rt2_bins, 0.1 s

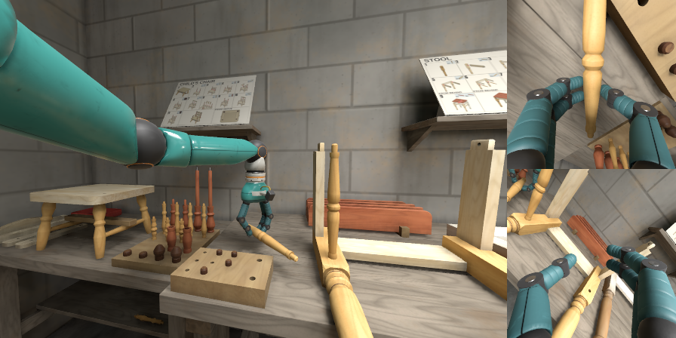R 560 -139 903, 77 62 -14, 50 -45 74, 42, tips 0 -30 146, 12 29 146, -12 29 147. L 629 359 744, -1 0 -100, -91 42 0, 19, tips 0 19 145, 12 -18 146, -12 -17 146. Base. Head 34 3. Camera 168 51 956, 83 56 -5, 56 -83 0

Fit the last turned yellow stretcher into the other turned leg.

0 128 128 128 128 128 128 170 128 128 128 128 128 128 128 128 128 128 128 132 128 128 128 245 128 128 128 128 128 128 128 128 128 128 128 128 128 128
